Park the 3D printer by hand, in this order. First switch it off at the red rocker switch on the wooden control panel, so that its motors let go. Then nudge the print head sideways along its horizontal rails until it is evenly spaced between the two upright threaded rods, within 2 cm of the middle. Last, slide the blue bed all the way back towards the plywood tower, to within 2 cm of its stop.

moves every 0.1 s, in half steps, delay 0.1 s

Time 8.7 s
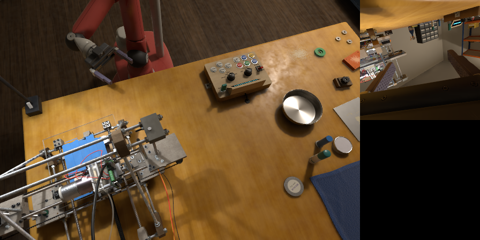C566 R447683382582507443557503582110e443669490

hold
R500496500
R498484500e500484500
R498466500e500466500
R498452498e500454500
R500444498e500456502
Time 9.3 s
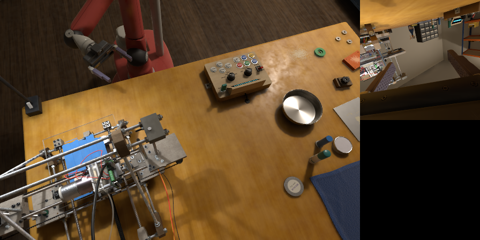C566 R447678382582507443557503582110e443666490

R500450500e500458500
R500458500e500458500
R500460500e500458500
R500458498e500458500
R498458500e500458500
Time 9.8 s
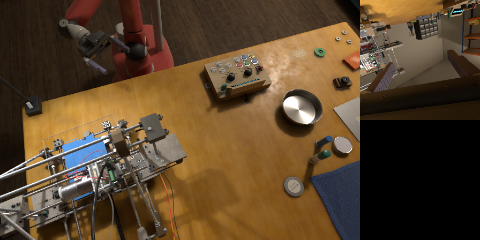C566 R447666382582507443557503582110e443655490

R498460498e500458500
R498466500e500458498
R500480498e500466498
hold
hold
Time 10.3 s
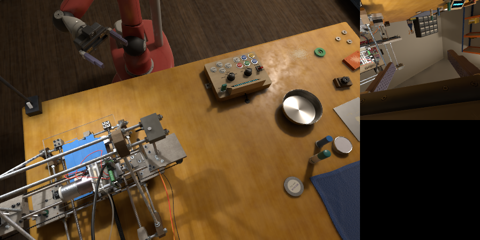C566 R447658382582507443557503582110e443645490

hold
hold
R502498500500500502494
R522498502494498511500
R546498503488496520487
R576498505479494533500
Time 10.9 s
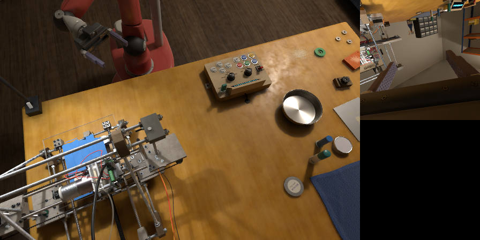C566 R448658382582509443556506582104e443645491

R595498507473492544488
R606498509470490547500
R608498510470486547489
R608500510470484547500
R606502509470482547489
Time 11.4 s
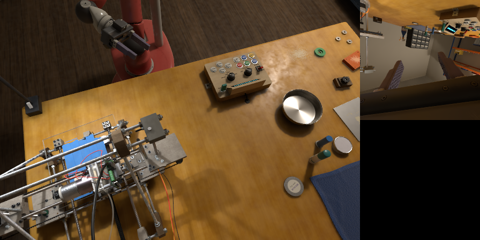C566 R473658385580525446540544581069e445648500

R606504509470480547500
R606504509471476545491e512496492
R607506507473474545500
R607508507475474544490
R606508509475472542500
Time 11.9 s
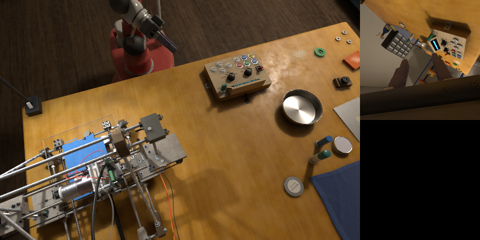C566 R501659387575545452500573568049e447648500

R606508511473470542492
R604510509475466542500
R604512511478464540492
R604514509478464538500
R606514511478462536492
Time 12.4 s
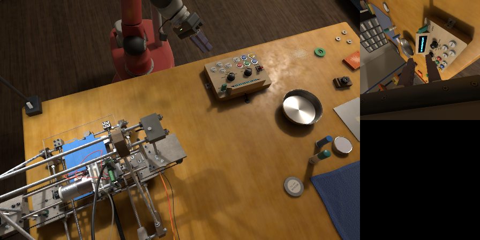C566 R529662390567563460454577544023e450644488

R606516511480460537500
R602518510483460535495
R592514510483460531500
R580510510487464526500
R577508511487464522497
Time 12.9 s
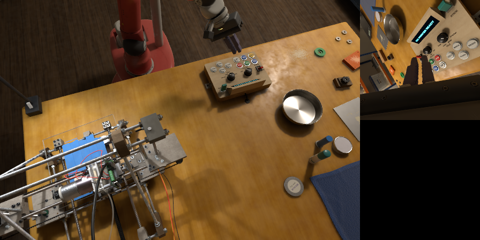C566 R556666393556577470421561509009e452640457

R586514509487462524500e569546349
R586518509487462524495e601554384
R572518506490468520500
R549512508493476515500
R524504505
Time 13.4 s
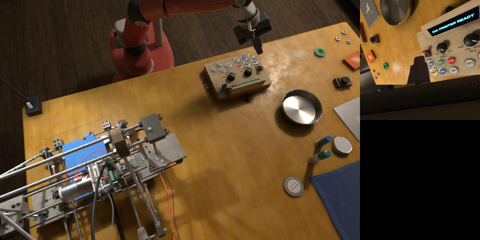C566 R577670395547585479413543477000e469650424

hold
hold
hold
R498498502
hold
R495496503
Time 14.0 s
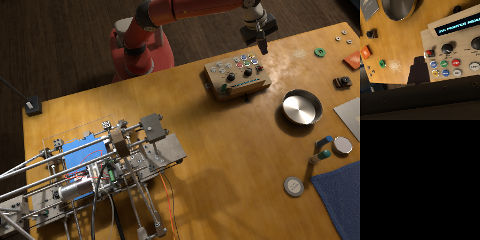C566 R580671396546587480413540472000e474653422

hold
hold
hold
R505518485
R514538470500498500500
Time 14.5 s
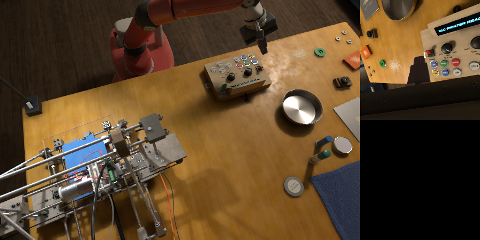C566 R580671396546586480413540472000e473653422

R520560459
R519568465
R513566474498500500500
R509558485
R504544499e499508485
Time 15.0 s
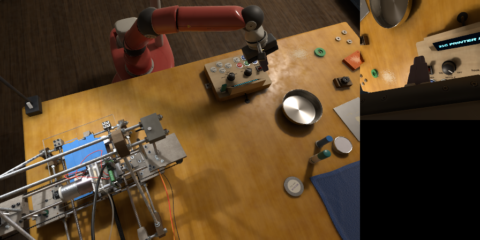C566 R585687387546587480413539471000e475656417

R496530507
R493512517
R489498526
R489492526
R489492524
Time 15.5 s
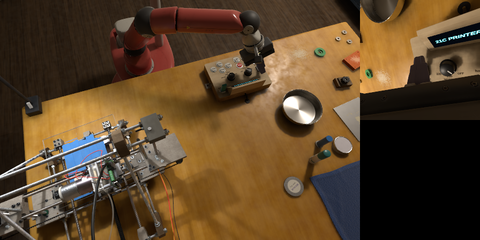C566 R584692390546586480413540471000e472655417

R491494527
R491496527
hold
hold
hold
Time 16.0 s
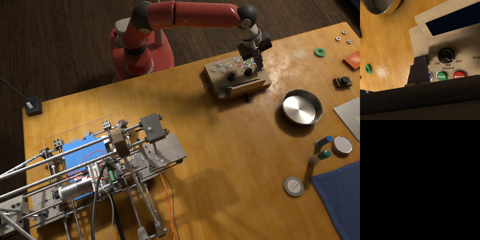C566 R583691395546586480413540471000e470653420

R498498502
R498494502
R496474501
R491450496500500500510
R478424489498500500507
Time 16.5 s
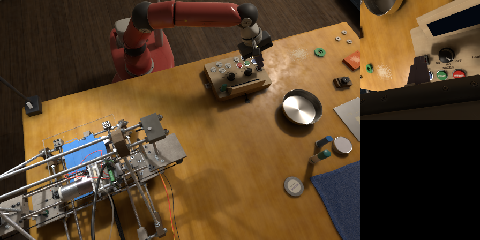C566 R583688395546587480413539471000e470653420

R463412482496500501510
R440416474492500500500e471486513
R419434465487502502517e447476520
R402452458485502501500e430470533
R398466459484502501510e425468548
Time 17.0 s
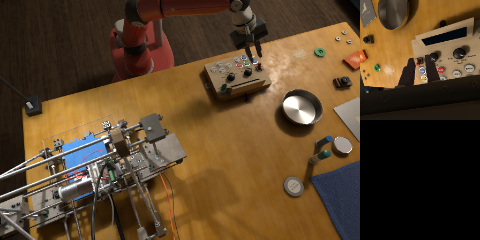C566 R569669388545585474412537469022e464649424

R398474457483502503500e429470561
R400476460483500503510e445470583
R398476459483500503500e474470619
R398476459483502503511e512478645
R396474457483502503500e536492636
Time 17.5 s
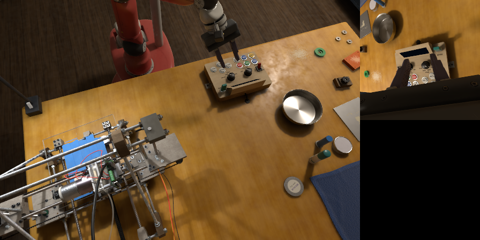C566 R543663377544581461412530464049e449641444

R395472456483502503510
R393474454483502503500
R396474457484502501509
R396474457484502501500
R397474455483502503509
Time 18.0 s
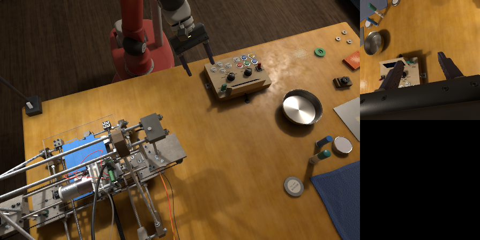C566 R517656365542575448411524462072e455640468

R395476452483502503500
R397478453483502503508
R398480451483502503500
R400480449483502503506
R400482447485502503500
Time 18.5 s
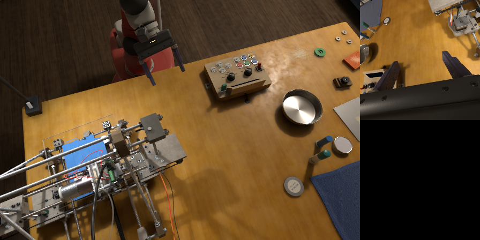C566 R491651353540567437410516460095e453640471

R400482447485502503506
R401484443485502503500
R401484443485502501504
R402486441485502501500
R402486440485502501503
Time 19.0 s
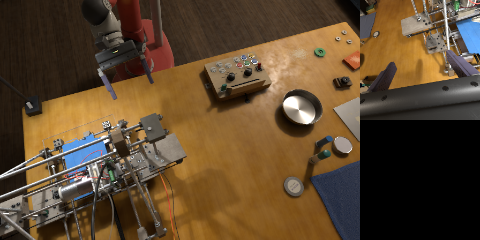C566 R465646338538559429409509459105e448640464

R405490436485502503500
R407492434485502503500
R411494435487502502500
R415494438488502500500
R431496447490502500500
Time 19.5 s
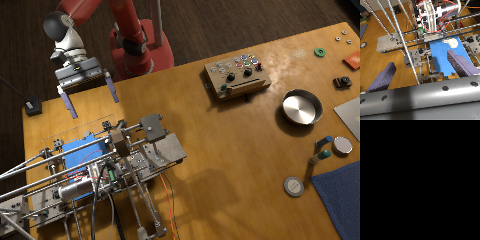C566 R442644321536551422409502460108e441640450

R449496461492502500500
R473496480
hold
hold
hold
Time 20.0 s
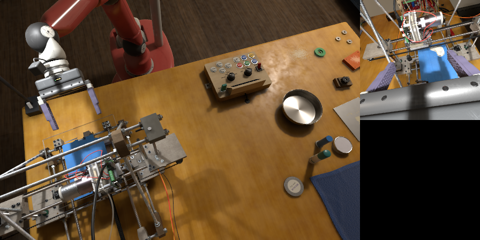C566 R433644314535547419408500460108e436642441

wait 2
R502498502
hold
R502500502
R502500502
hold
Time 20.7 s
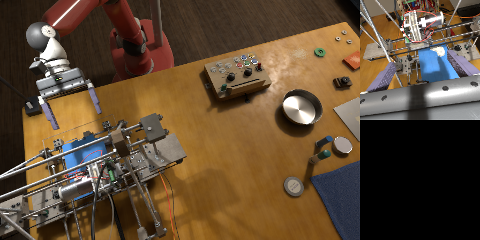C566 R433644314535547419408500460108e436642442

hold
R508504479
R519512455e485508464
R531522429500500502500e480516445
R535522419
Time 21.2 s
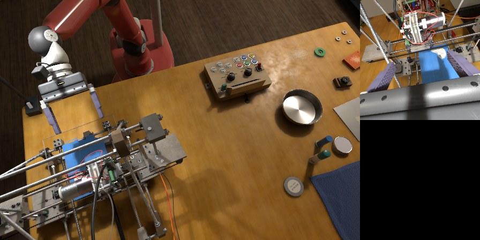C566 R436646310535547419408500460108e435642438

R539522420
R535520427
R526514440
R520512451
R512508460
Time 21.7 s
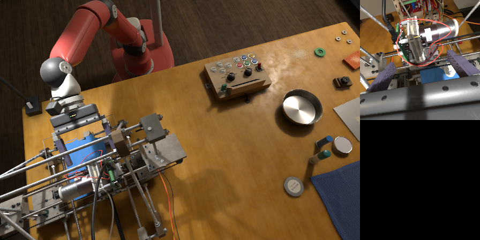C566 R444651290535547419408500460108e433649421

R505506466
R491504476
R476500485
R462496486
R452496484
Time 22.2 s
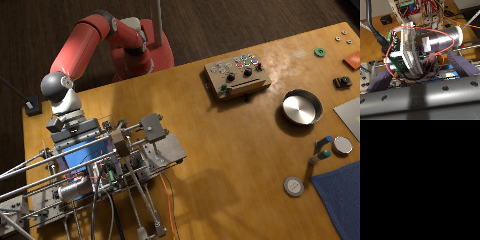C566 R444653282535547419408500460109e432654411

R450498484
R456498485
R469498492
R484498497
hold
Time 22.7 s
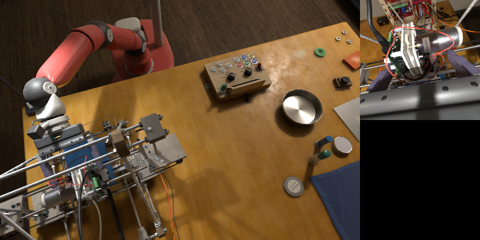C566 R435653278535547419408500460109e428659405

hold
R494496521
R487494544
R477492573
R470500588502500500500
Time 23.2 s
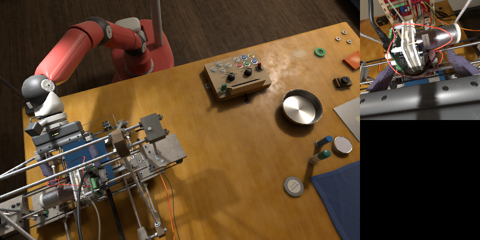C566 R433653281535547419408499461108e427656410

R467514595509500504500
R465526595517500507500
R465536593525500509500
R465542591530500512500
R466546587534500513500
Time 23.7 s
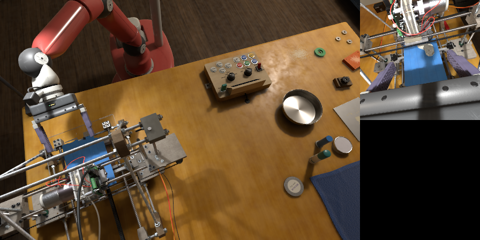C566 R425657305532556424408500461108e429645431

R469546584534500515500
R467546581532500515500
R471542576530500512500
R476532560525500509500
R483522542519500508500
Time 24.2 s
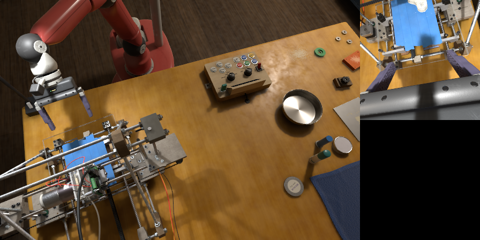C566 R416669326524578443408500461108e432643439

R491512523
hold
hold
hold
R502516500
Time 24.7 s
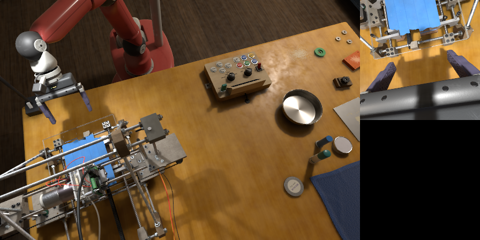C566 R414673331521584449408500461108e433642440

R502534498502500500500
R506538491
R508532481
R511518476
R514506470
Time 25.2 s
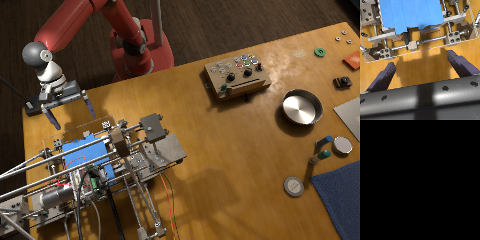C566 R415680328521584450408500461108e433642439

R518498461
R522498449
R529498435
R533498425
R535498419
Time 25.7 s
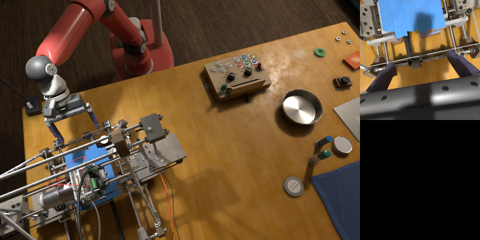C566 R421681316521584451408500460108e430646429

R535498419
R534498423
R530498431
R523498446
R518498459
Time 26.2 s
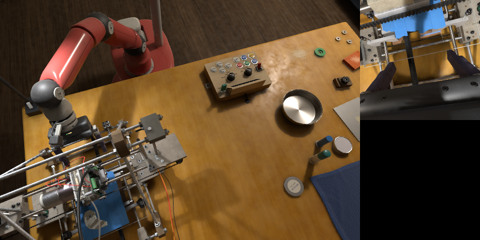C566 R429681297521585451408500460108e429655410

R515498468
R511498474
R507498483
hold
hold
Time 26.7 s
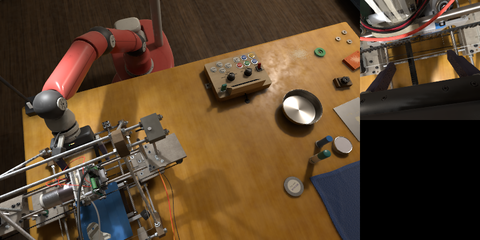C566 R432681291521584451408500460108e430662401

hold
R493494517
R484486538
R475472562
R471464574
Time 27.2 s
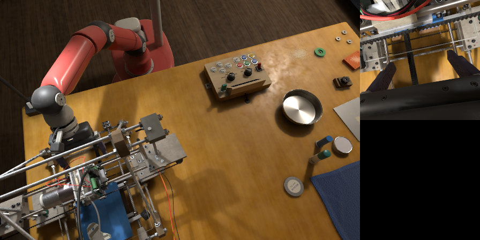C566 R429679295521584450408500461108e429659405

R468456579
R468450579
R468446579
R468446577
R469448575
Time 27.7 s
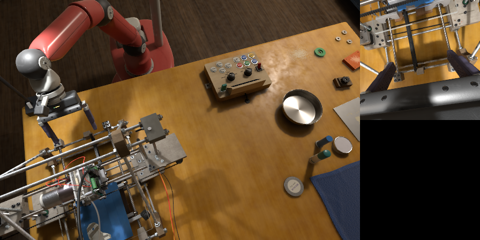C566 R421667315521584450408500461108e429648423

R472452570500500498500
R478460557
R486472540500500500500
R492484521
R496494507
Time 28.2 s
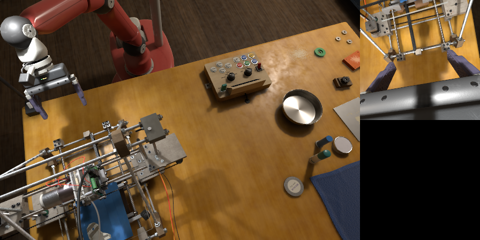C566 R415657329522584450408500461108e430644433

hold
hold
hold
hold
hold
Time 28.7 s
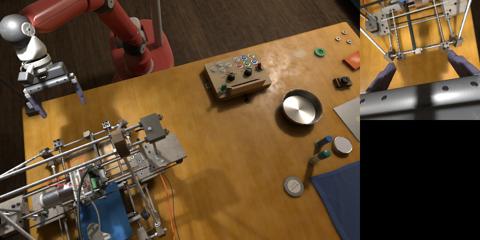C566 R415657329522584450408500461108e430644433

hold
hold
hold
hold
hold
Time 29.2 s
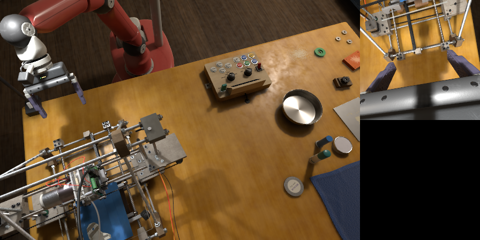C566 R415657329522584450408500461108e430644433

done
